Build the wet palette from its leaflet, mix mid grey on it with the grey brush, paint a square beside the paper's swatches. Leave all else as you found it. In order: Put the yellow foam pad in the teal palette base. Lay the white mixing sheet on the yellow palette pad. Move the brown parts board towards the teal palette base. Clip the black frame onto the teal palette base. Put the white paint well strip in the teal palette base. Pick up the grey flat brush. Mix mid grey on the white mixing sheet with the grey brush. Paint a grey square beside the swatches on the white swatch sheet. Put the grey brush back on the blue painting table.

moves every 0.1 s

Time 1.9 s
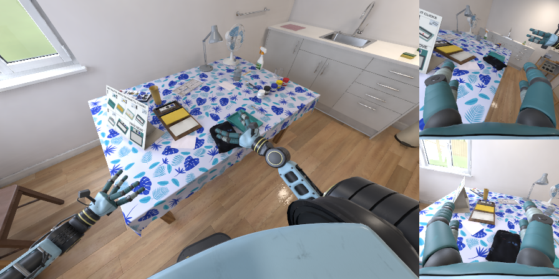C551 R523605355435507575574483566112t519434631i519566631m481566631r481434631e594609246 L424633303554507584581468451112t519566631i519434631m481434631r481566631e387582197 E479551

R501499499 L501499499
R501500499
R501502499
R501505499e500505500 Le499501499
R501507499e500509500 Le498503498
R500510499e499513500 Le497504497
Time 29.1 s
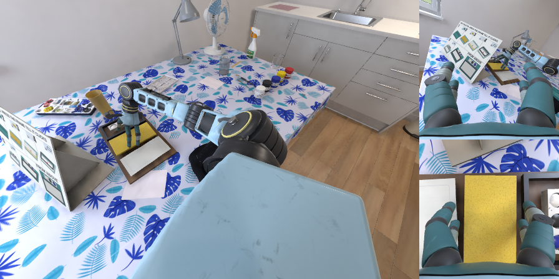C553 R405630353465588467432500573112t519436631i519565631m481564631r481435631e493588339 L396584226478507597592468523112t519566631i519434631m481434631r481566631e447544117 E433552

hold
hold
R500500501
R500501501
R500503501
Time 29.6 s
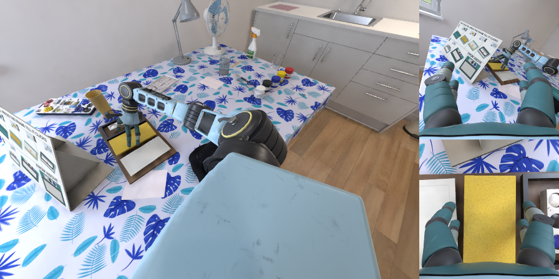C553 R404630353465588467432500573112t519436631i519565631m481565631r481435631e493588339 L396584226478507597592468523112t519566631i519434631m481434631r481566631e447544117 E433552

R500504500
R501505500
R501505500
R501505500
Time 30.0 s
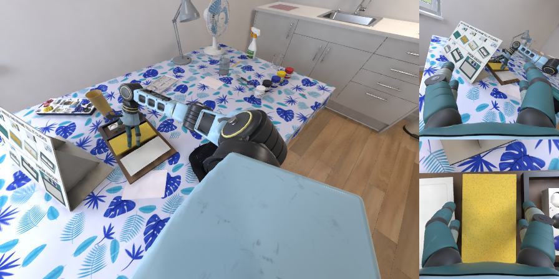C553 R404631353465588467432500573112t519436631i519565631m481565631r481435631e493588338 L396584226478507597592468523112t519566631i519434631m481434631r481566631e447544117 E433552

R501504499
R501503499
hold
hold
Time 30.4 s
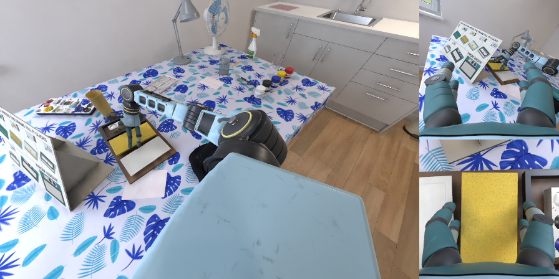C553 R404633353465588467432500573112t519436631i519565631m481565631r481435631e493588338 L396584226478507597592468523112t519566631i519434631m481434631r481566631e447544117 E433552

hold
R501501500
R501502500
hold
hold
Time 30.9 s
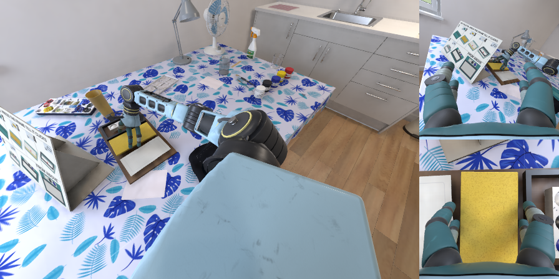C553 R404633353465588467432500573112t519436631i519565631m481565631r481435631e492588338 L396584226478507597592468523112t519566631i519434631m481434631r481566631e447544117 E433552

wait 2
Rt500505500i500495500m500496500r500505500
hold
Rt500505500r500505500
Rt500503500i500496500m500501500r500499500
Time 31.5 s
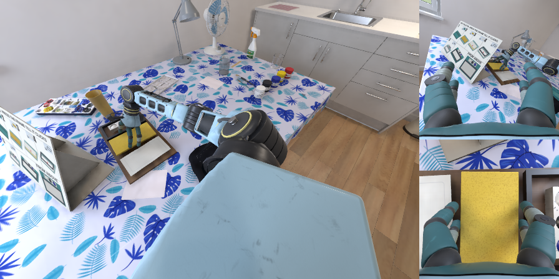C553 R404633353465588467432500573102t519442631i519559631m481563631r481438631e493588338 L396584226478507597592468523112t519566631i519434631m481434631r481566631e447544117 E433552

Rt500502501i500497501m500496502r500505502
Rt500505501i500492502m500490503r500511503
Rt500508502i500488503m500484504r500516504
Ri500489502r500516503
Ri500492501m500485503
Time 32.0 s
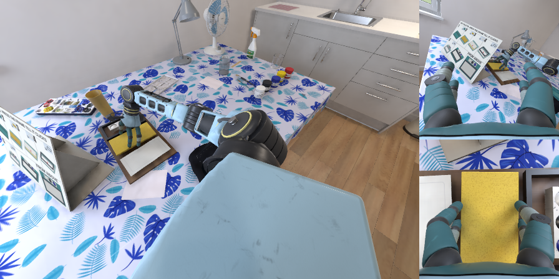C553 R404633353465588467432500573085t519449633i519549634m481562632r481440632e492588338 L396584226478507597592468523112t519566631i519434631m481434631r481566631e447544117 E433552

hold
hold
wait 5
R501492499
R503483499
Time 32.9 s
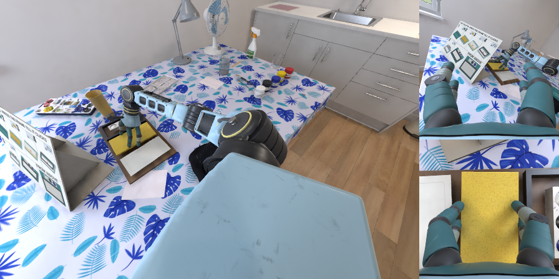C553 R404633353465588467432500573080t519450633i519546634m481561632r481440632e492588338 L396584226478507597592468523112t519566631i519434631m481434631r481566631e447544117 E433552

R512473499500503501500
R525467499500507501500
R543470500500513500500
R557476500500517500500
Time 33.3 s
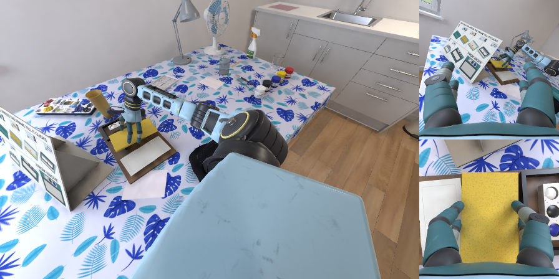C553 R410624354462587470437499578079t519450633i519546634m481561632r481440632e501589341 L396584226478507597592468523112t519566631i519434631m481434631r481566631e447544117 E433552

R567484499499520500500
R571490498499521500500
R572493498499522499500
R572495497499521499500
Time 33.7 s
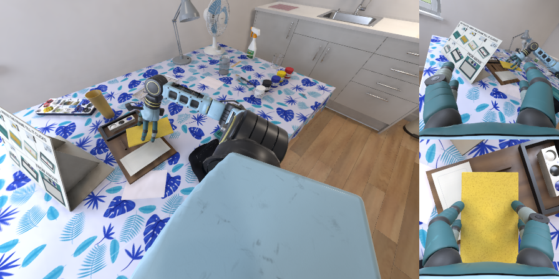C553 R432620354455587480457499590079t519450633i519546634m481561632r481440632e528590344 L396584226478507597592468523112t519566631i519434631m481434631r481566631e447544117 E433552

R571496496499521499500
R571497496499521499500
R572498498499521499500
R573499499500522499500
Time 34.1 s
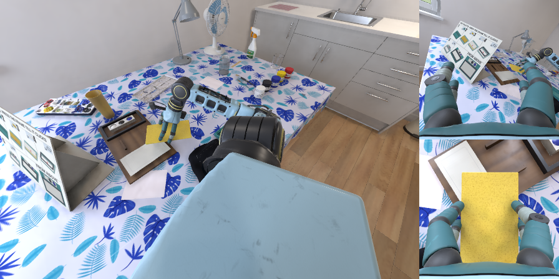C553 R454619354451587490480500598079t519450633i519546634m481561632r481440632e551591336 L396584226478507597592468523112t519566631i519434631m481434631r481566631e446544117 E433552

R574501500500523499500
R575502500500523498500
R575504500500523498500
R574505500500523498500
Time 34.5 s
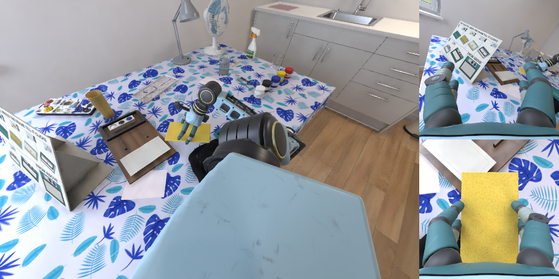C553 R474619354450586501502500600079t519450633i519546634m481561632r481440632e566597315 L396584226478507597592468523112t519566631i519434631m481434631r481566631e446544117 E433552

R574507499500523498500
R573507499500523498500
R573508499499523499500e504505428
R573509499499522499500e496505432
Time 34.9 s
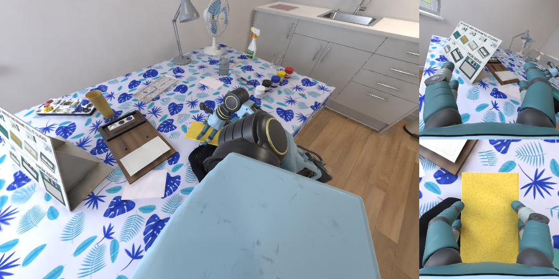C553 R500621355452587514530500596079t519450633i519546634m481561632r481440632e573597292 L396584226478507597592468523112t519566631i519434631m481434631r481566631e446544117 E433552

R573510499499522499500e487508437
R572510499500523498500e483506445
R571510499500523499500e484503453
R569510498499522499500
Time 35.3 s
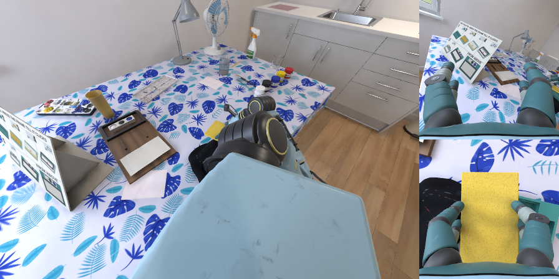C552 R523624355457587525552501585079t519450633i519546634m481561632r481440632e569600273 L396584226478507597592468523112t519566631i519434631m481434631r481566631e446544117 E433552

R560508498499519499500
R547507499499515499500
R530504499
R516503500500505499500
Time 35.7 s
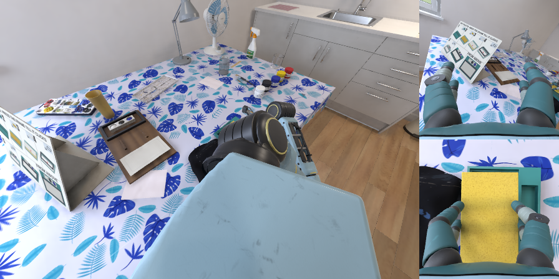C552 R539626355462587532566501575079t519450633i519546634m481561632r481440632e567598265 L396583226478507597592468523112t519566631i519434631m481434631r481566631e446544117 E433552

hold
hold
R501500500
hold
hold
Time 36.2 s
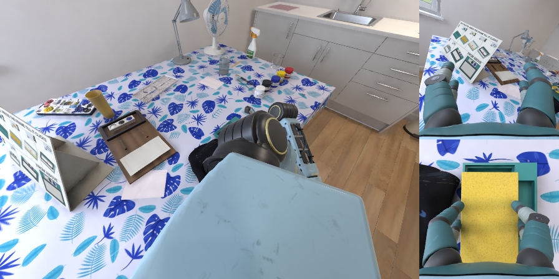C552 R541626355464587533568501574079t519450633i519546634m481561632r481440632e567598264 L396584226478507597592468523112t519566631i519434631m481434631r481566631e446544117 E433552

hold
hold
R499500501
hold
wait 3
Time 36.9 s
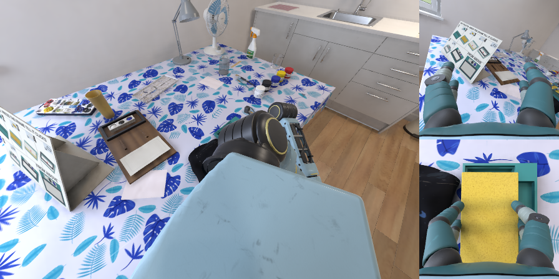C552 R540626356464587533568501574079t519450633i519546634m481561632r481440632e567598264 L396584226478507597592468523112t519566631i519434631m481434631r481566631e446544117 E433552

R497501503497500497500
R493502507494500494500
R489502512491500491500
R487502515490500489500
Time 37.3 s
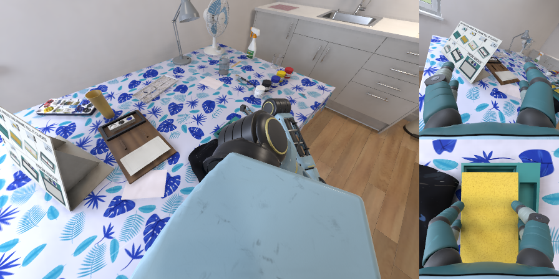C552 R538627358470591527568501574079t519450633i519546634m481561632r481440632e569598270 L396584226478507597592468523112t519566631i519434631m481434631r481566631e446544117 E433552

R488503514490500490500
R490504511493500492500
R493506507496500495500
R495508504
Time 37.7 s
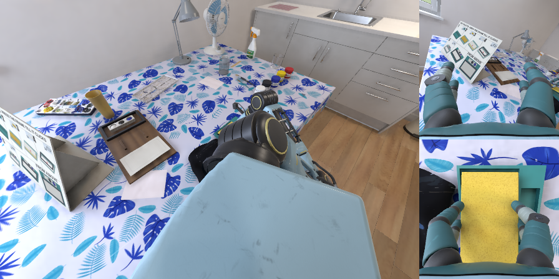C553 R535629361478596519568501573079t519450633i519546634m481561632r481440632e572598281 L396584226478507597592468523112t519566631i519434631m481434631r481566631e446544117 E433552

R497510503
R497509502
R498507502
hold
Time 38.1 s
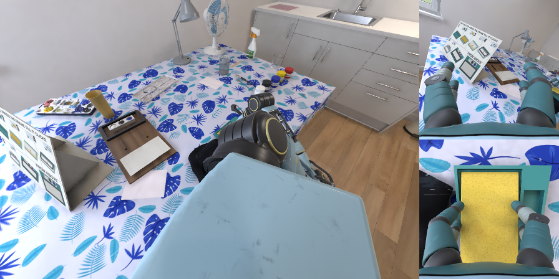C553 R534632362478596519568501574079t519450633i519546634m481561632r481440632e572598282 L396584226478507597592468523112t519566631i519434631m481434631r481566631e446544117 E433552

hold
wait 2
Rt500496500i500505501m500490503r500510503
Rt500489499i500514499m500498501r500501501
Rt500485498i500519497m500504500r500495500
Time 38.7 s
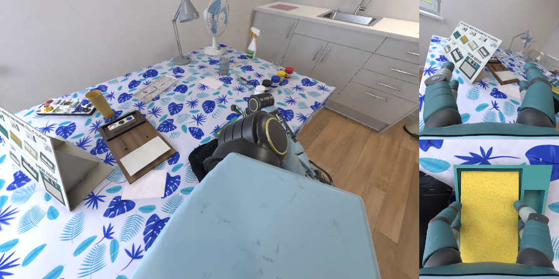C552 R534632362478596519568501574088t519446633i519550635m481562632r481439632e572598282 L396583226478507597592468523112t519566631i519434631m481434631r481566631e446544117 E433552

Ri500516496m500504499r500494499
Ri500510497m500504499r500495499
Rm500502499
Rm500501500r500499500
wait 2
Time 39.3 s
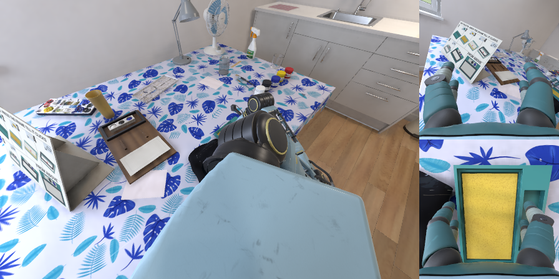C552 R534632362478596519568501574112t519435632i519566631m481567631r481433631e572598282 L396584226478507597592468523112t519566631i519434631m481434631r481566631e446544117 E433552

R497489499500498500500
R491478497500496501500
R477473494501490501500
R464475492501484502500
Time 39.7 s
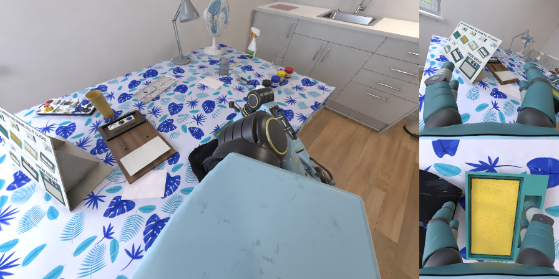C552 R531627361477595519565501576112t519435632i519566631m481567631r481433631e572598284 L396584226478507597592468523112t519566631i519434631m481434631r481566631e446544117 E433552

R454480490501479502500
R449484488501477503500
R446487488501476503500
R445489487501475504500
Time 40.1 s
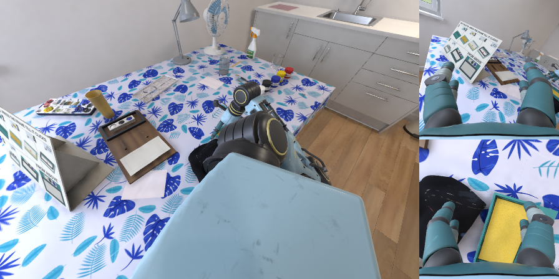C552 R513620357470595513542501591112t519435632i519566631m481566631r481433631e572598292 L396584226478507597592468523112t519566631i519434631m481434631r481566631e446544117 E433552

R445490487501475504500
R445492487501475504500
R444493487501475505500
R444494488501475505500
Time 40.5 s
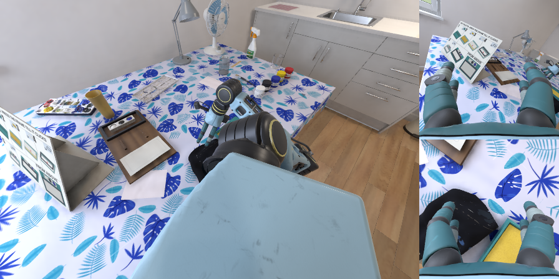C553 R495618352464593505515501599112t519435632i519566631m481566631r481433631e569599304 L396584226478507597592468523112t519566631i519434631m481434631r481566631e446544117 E433552

R444494488500475505500e484496544
R444495488500475504500
R444497487500476504500
R444498487500476504500
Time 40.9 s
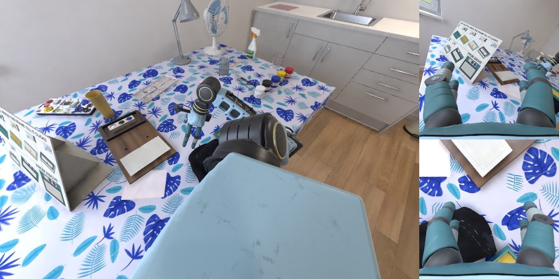C553 R477617347461592494487501599112t519435632i519566631m481566631r481433631e563597319 L396584226478507597592468523112t519566631i519434631m481434631r481566631e446544117 E433552

R445499487499476504500
R445500488499475505500
R444501488499475505500
R444502488499475505500
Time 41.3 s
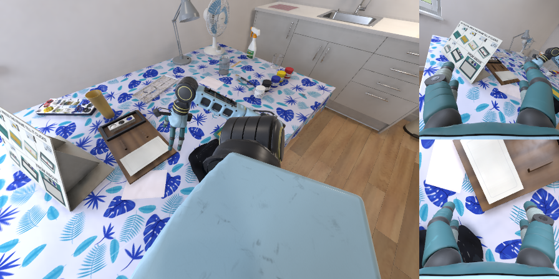C553 R459617343461590482460501592112t519435632i519566631m481566631r481433631e552593333 L396584226478507597592468523112t519566631i519434631m481434631r481566631e446544117 E433552

R444502488499476504500
R445503488499476504500
R446506488498477504500
R449508488498478505500
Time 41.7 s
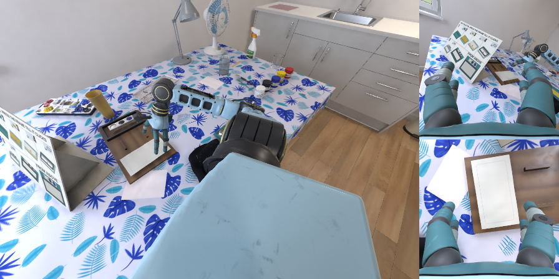C553 R441619338465589470437501578112t519435632i519566631m481566631r481433631e536588344 L396584226478507597592468523112t519566631i519434631m481434631r481566631e447544117 E433552

R457513487498484504500
R468515488499490503500
R481512491500496502500
R491507495
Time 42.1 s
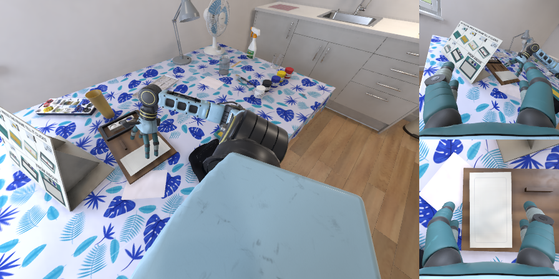C553 R431623335466587465429501570112t519435632i519566631m481566631r481433631e524591344 L396584226478507597592468523112t519566631i519434631m481434631r481566631e447544117 E433552

hold
hold
hold
R495509495
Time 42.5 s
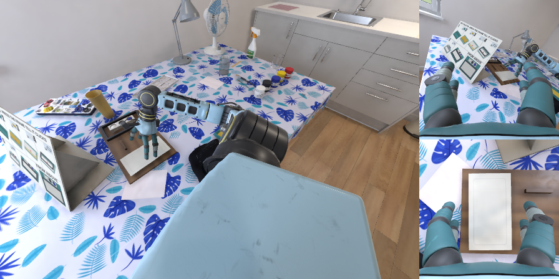C553 R431623334466587465429500570112t519435632i519566631m481566631r481433631e524592343 L396584226478507597592468523112t519566631i519434631m481434631r481566631e447544117 E433552

R489517491
R487524490
R488525491501501500500
R492522493
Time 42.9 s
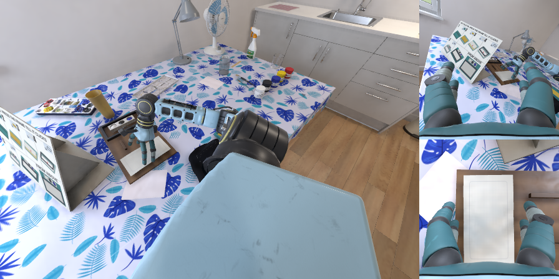C553 R427631331466587465429500571112t519435632i519566631m481566631r481433631e521595341 L396584226478507597592468523112t519566631i519434631m481434631r481566631e447544117 E433552

R496518495
R499511497
R500506498
hold
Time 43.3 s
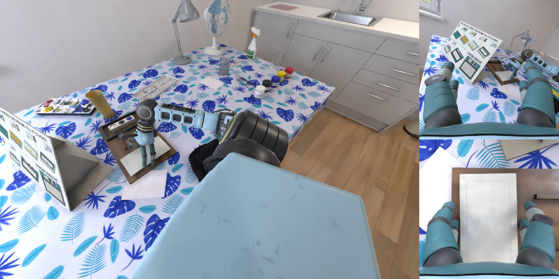C553 R426635330466588466429500571112t519435632i519566631m481566631r481433631e520596340 L396584226478507597592468523112t519566631i519434631m481434631r481566631e447544117 E433552

hold
hold
R501499500
hold
hold
R501498500
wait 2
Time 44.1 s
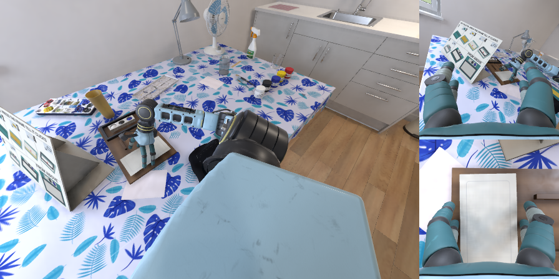C553 R426634330466588466429500571112t519435632i519566631m481566631r481433631e520596340 L396584226478507597592468523112t519566631i519434631m481434631r481566631e447544117 E433552

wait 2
Rt500504500i500495500m500495500r500506500
hold
Ri500495500
Rt500503500i500496500m500496500r500503500
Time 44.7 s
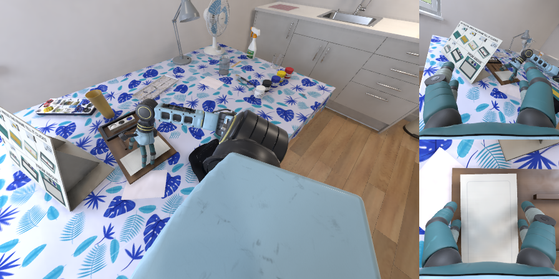C553 R426634330466588466429500571107t519439632i519561631m481562631r481438631e520596340 L396584226478507597592468523112t519566631i519434631m481434631r481566631e447544117 E433552

Rt500501500i500497501m500497501r500502501
hold
Rt500501500i500497501m500496501r500504501
hold
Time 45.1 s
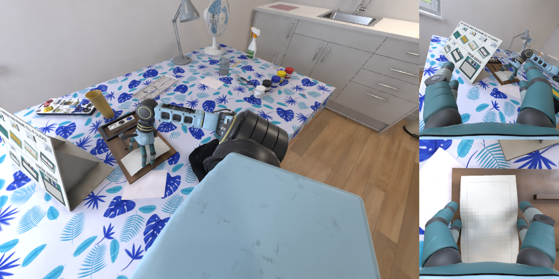C553 R426634330466588466429500571102t519440632i519558632m481561632r481439632e520596340 L396584226478507597592468523112t519566631i519434631m481434631r481566631e447544117 E433552

hold
Rt500501500
Ri500499500r500502500
hold
